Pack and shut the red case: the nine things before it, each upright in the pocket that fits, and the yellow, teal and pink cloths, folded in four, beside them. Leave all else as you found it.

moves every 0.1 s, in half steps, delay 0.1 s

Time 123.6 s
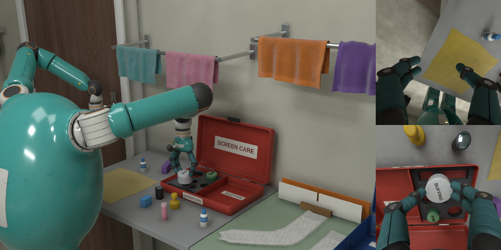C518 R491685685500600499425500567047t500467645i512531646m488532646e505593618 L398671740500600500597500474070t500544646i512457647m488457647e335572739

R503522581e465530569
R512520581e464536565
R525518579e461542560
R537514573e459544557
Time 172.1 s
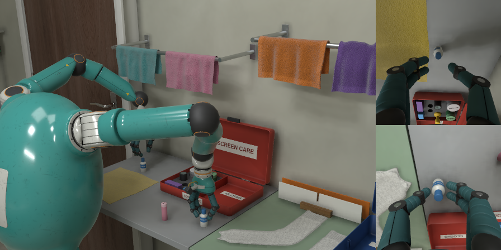C518 R508699619500600500426500567030t500476645i512523646m488524646e507594561 L444685742500600500567500575037t500528646i512473647m488473647e383585733

R500502500i500501500
hold
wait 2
Rt500505500i500496500m500496500
hold
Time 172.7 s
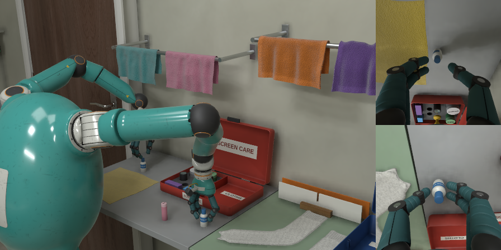C518 R508700619500600500426500567031t500475645i512524646m488523646e507595561 L444687743500600500567500575037t500528646i512473647m488473647e383586734

Ri500496500m500496500
Rt500505500i500496500m500496500
Ri500496500m500496500
Rt500502500i500496500m500496500
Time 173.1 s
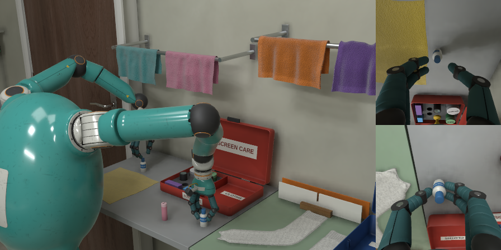C518 R508700619500600500426500567021t500481645i512519646m488519646e507595561 L444687743500600500567500575037t500528645i512473647m488473647e383586734

Rt500499500i500501500m500496500
Rt500503499i500498499m500499500
Rt500507498i500496499m500498499
Rt500508498i500495499
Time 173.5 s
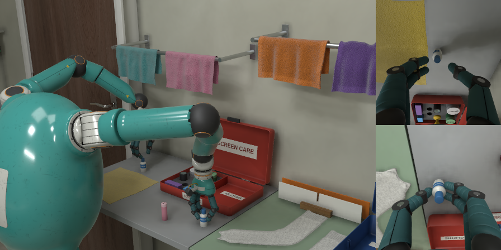C518 R508700619500600500426500567020t500481646i512519647m488516647e507595561 L444687743500600500567500575037t500528646i512473647m488473647e383586734

Rm500497499
Rt500506498i500494498m500496499
hold
hold
R500488500
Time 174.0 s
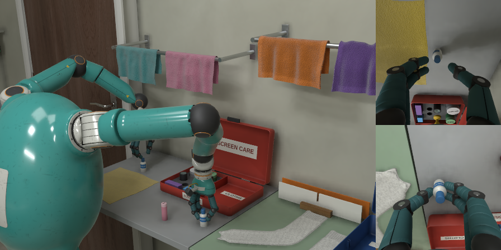C518 R508700619500600500426500567017t500483645i512519647m488517646e507595561 L444687743500600500567500575037t500528646i512473647m488473647e383586734

R500472500
R500450500
R499434503
R497436524498500501500
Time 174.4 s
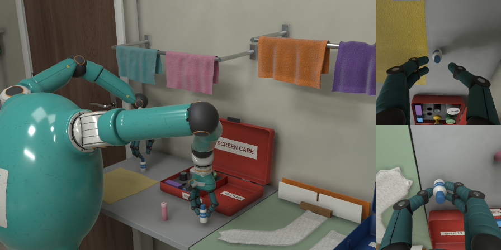C518 R508694619500600500426500567017t500483645i512519647m488516646e506592558 L444687743500600500567500575037t500528646i512473647m488473647e383586734

R493452548m500495498
R491474570t500507497i500493498
R489492580e524502573
R488500582e522504583
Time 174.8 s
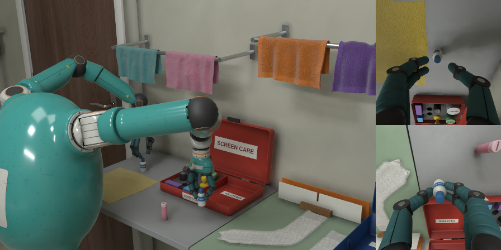C518 R507683629500600500426500567017t500483645i512519647m488516646e507590563 L444687743500600500567500575037t500528645i512473647m488473647e383586733

R491502583
R490502581
R488502582
R488500582
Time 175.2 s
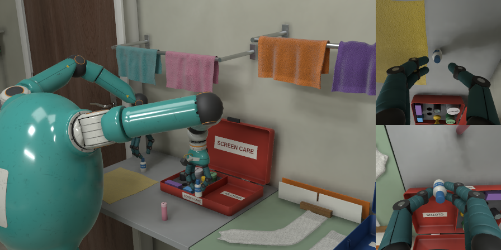C518 R504683647500600499426500567017t500483645i512519647m488516646e511592581 L444687743500600500567500575037t500528646i512473647m488473647e383586734

R489500584
R489500584
R488502582e491508579
R490504581
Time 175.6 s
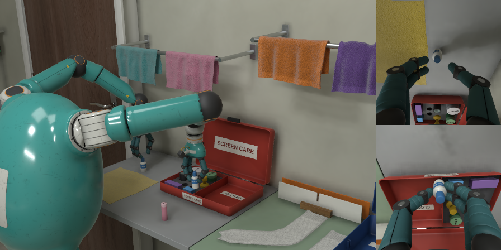C518 R502684665500600499426500567017t500483645i512519647m488516646e511595598 L444687743500600500567500575037t500528646i512473647m488473647e383586734

R491508579
R494524568
R497538555
R499538530
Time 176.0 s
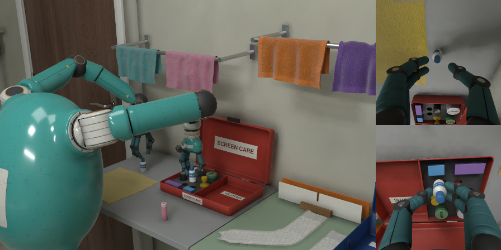C518 R499686682500600499426500567017t500483645i512519647m488516646e508599614 L444687743500600500567500575037t500528645i512473647m488473647e383586734

R500528509t500508497m500495498
R502516499
Ri500492498
hold
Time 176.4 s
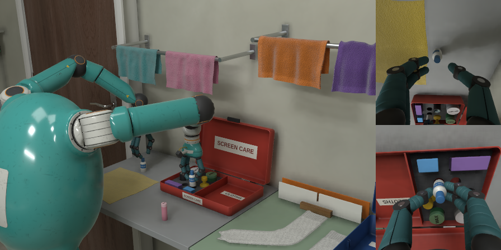C518 R499692686500600499426500567017t500483645i512519647m488516646e506604619 L444687743500600500567500575037t500528646i512473647m488473647e383586734

hold
R499502498
hold
R499506498
